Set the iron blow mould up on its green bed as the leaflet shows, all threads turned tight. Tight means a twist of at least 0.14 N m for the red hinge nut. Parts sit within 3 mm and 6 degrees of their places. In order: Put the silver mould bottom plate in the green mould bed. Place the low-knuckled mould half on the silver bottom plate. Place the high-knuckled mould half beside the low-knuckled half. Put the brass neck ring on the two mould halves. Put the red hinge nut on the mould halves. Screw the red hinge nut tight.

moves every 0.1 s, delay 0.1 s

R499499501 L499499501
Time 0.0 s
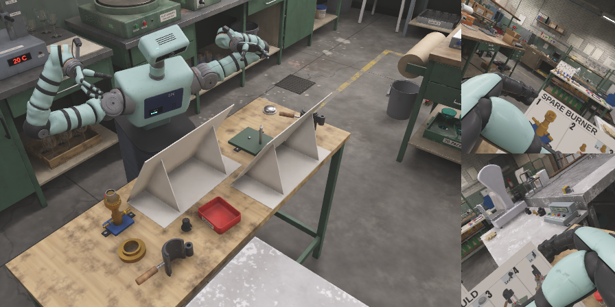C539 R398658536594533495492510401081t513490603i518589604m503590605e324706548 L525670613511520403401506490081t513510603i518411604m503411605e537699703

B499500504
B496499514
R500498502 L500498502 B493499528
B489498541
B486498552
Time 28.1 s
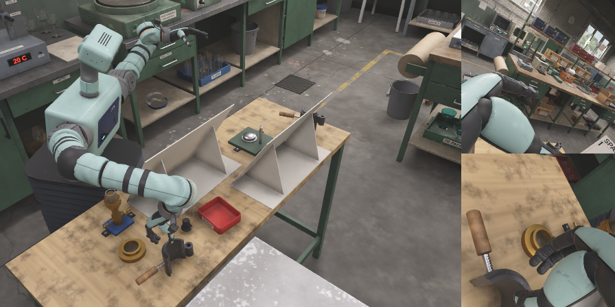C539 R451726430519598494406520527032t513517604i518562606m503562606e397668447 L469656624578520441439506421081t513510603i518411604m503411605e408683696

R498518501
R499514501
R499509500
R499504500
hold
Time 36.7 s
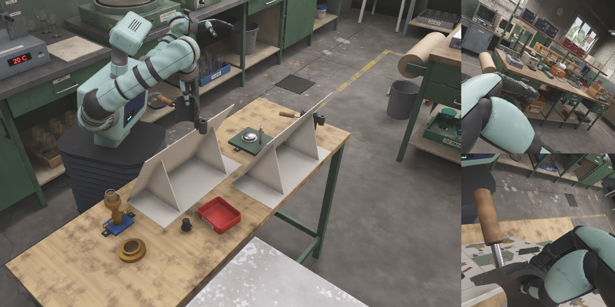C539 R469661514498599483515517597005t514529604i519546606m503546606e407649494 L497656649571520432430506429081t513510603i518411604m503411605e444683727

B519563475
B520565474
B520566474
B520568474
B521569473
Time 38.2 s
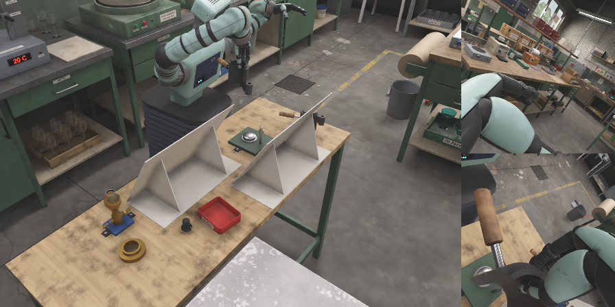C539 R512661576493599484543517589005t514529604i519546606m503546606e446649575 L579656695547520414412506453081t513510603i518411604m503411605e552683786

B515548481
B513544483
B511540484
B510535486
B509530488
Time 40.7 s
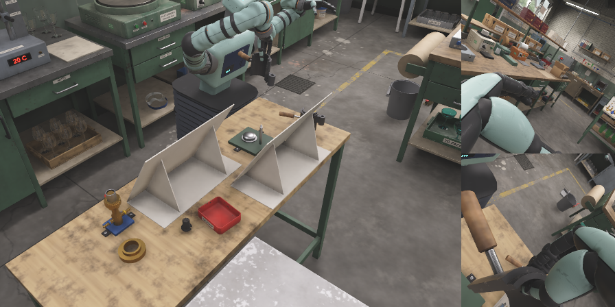C539 R532664593492599485552517584005t512529604i519545605m506547606e465651599 L611656706537520409407506463081t513510603i518411604m503411605e595683798

R494536503500498500500
R492541506500498499500
R491543507500498499500
R492539508500497500500
R494534507
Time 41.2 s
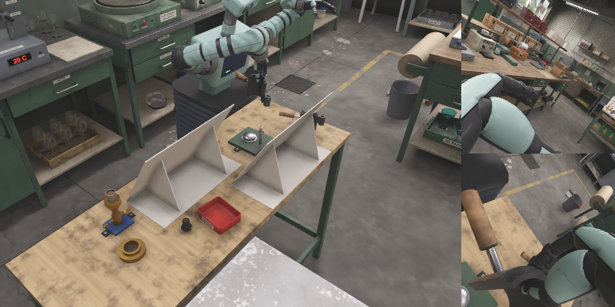C539 R529687594493599485550516585005t513529604i519545605m506547606e455662593 L611656705537520409407506463081t513510603i518411604m503411605e595683798

R496528506500498500500
R496522504500498500500
R497515503t507536479e498503499
R498509503e500500500
R499503502
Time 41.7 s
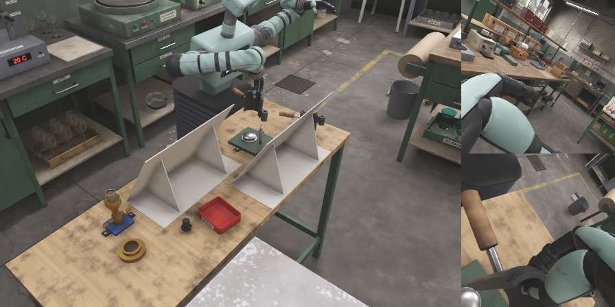C539 R527703596493599485547516587005t513529604i519545605m506547606e450667591 L611656705537520409407506463081t513510603i518411604m503411605e595683798

hold
hold
hold
hold
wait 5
R497495501499499499500
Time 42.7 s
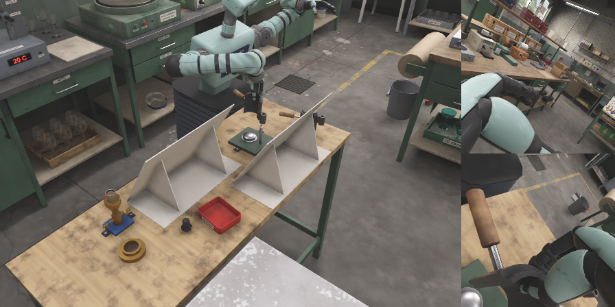C539 R527706596493599485547516587005t514529604i519546606m506547606e450667591 L611656705537520409407506463081t513510603i518411604m503411605e595683798

R496496500499499497500
R495496500499500496500
R494496500499500496500
R495497500499500497500
R496498501
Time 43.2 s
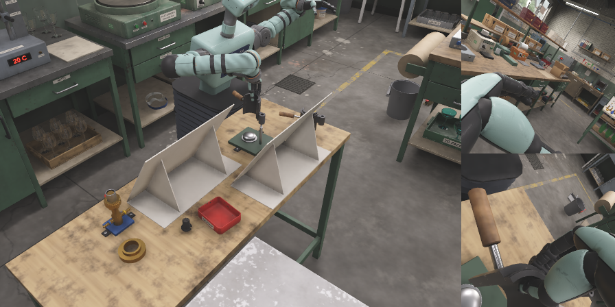C539 R525707595500599484547514587005t515529604i519546606m506546605e446668592 L611656705537520409407506463081t513510603i518411604m503411605e595683798

R498497501499500499500
hold
hold
hold
hold
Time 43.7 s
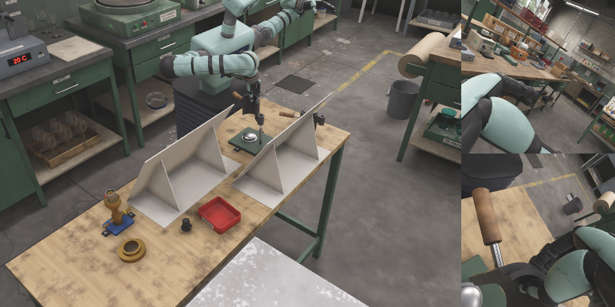C539 R525707595501599484547514587005t515529604i519546606m506546605e444669592 L611656705537520409407506463081t513510603i518411604m503411605e595683798

hold
hold
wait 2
R500496503
R501497503
R502498503
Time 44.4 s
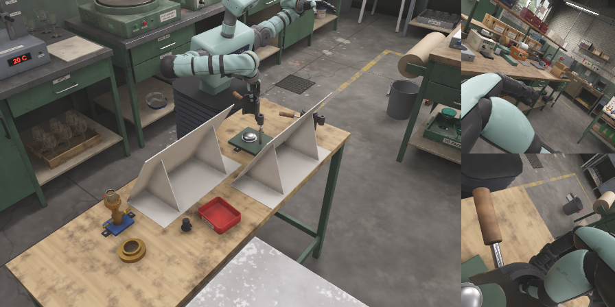C539 R525707595501599484547514587005t515529604i519546606m506546605e445669592 L611656705537520409407506463081t513510603i518411604m503411605e595683798

R502498503
R501499503
R499500502
R498500502
R499500502
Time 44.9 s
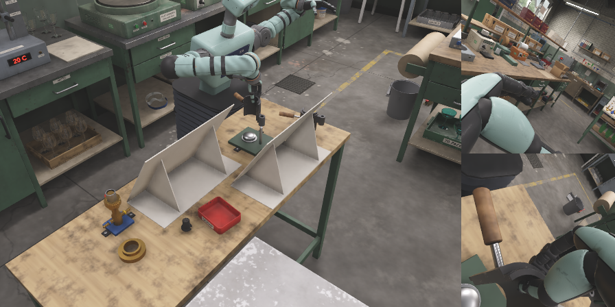C539 R526709596501599484547514587005t515529604i519546606m506546605e445669592 L611656705537520409407506463081t513510603i518411604m503411605e595683798

hold
R499497501
hold
R499495502
hold
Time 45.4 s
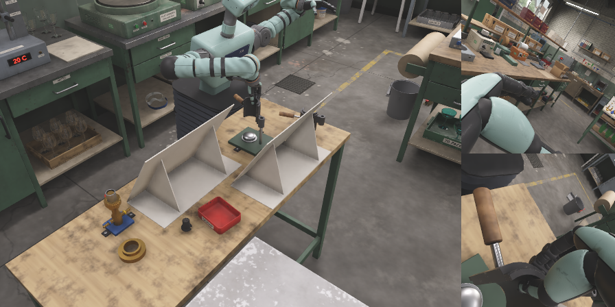C539 R526711595501599484547514587005t515529604i519546606m506546605e445669592 L611656705537520409407506463081t513510603i518411604m503411605e595683798

hold
hold
R500497501501500501500
R501498501503500502500
R500499500504500502500
R498498499504500501500
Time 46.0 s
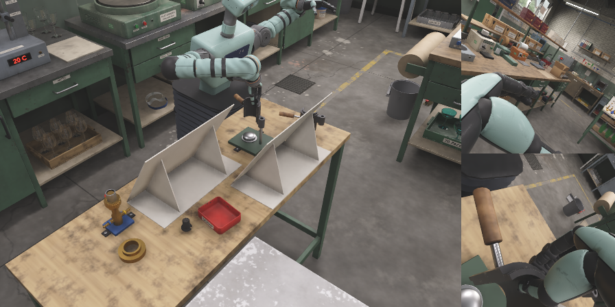C539 R526711595500599486547512587005t515529604i519546606m506546605e446670591 L611656705537520409407506463081t513510603i518411604m503411605e595683798

R499498499504500501500
R501498501503500502500
R500498501502500502500
R498498500502500501500
R498498501
